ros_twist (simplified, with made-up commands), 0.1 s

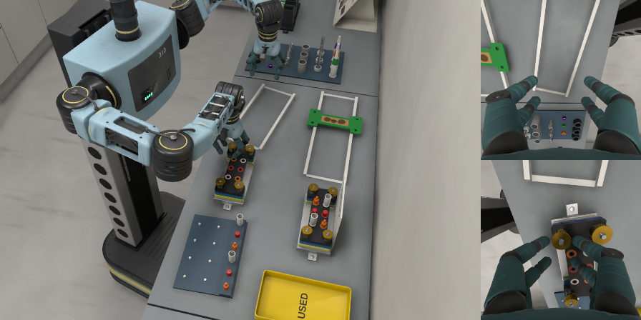R 324 56 82, 0 0 -100, 99 13 0, 31, tips 18 -24 131, 19 24 131, -19 23 130, -19 -23 130. L 295 356 171, 0 0 -100, -96 -27 0, 67, tips 19 41 131, 19 -41 131, -19 -41 131, -19 41 131. Base. Camera 798 -768 1115, -31 58 -75, 88 47 1

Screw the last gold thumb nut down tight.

right_twist: {linear: {x: 0.000, y: 0.000, z: 0.000}, angular: {x: 0.00, y: 0.00, z: 0.00}}
right_gripper: {position: 0.007}
right_thumb: {thumb_x: 0.000, thumb_y: 0.000, thumb_z: 0.000}
right_index: {index_x: 0.000, index_y: 0.000, index_z: 0.000}
right_middle: {middle_x: 0.000, middle_y: 0.000, middle_z: 0.000}
right_ring: {ring_x: 0.000, ring_y: 0.000, ring_z: 0.000}
left_twist: {linear: {x: 0.000, y: 0.000, z: 0.000}, angular: {x: 0.00, y: 0.00, z: 0.00}}
left_gripper: {position: 0.068}
left_thumb: {thumb_x: 0.000, thumb_y: 0.000, thumb_z: 0.000}
left_index: {index_x: 0.000, index_y: 0.000, index_z: 0.000}
left_middle: {middle_x: 0.000, middle_y: 0.000, middle_z: 0.000}
left_ring: {ring_x: 0.000, ring_y: 0.000, ring_z: 0.000}
cmd_vel: {linear: {x: 0.000, y: 0.000}, angular: {z: 0.00}}
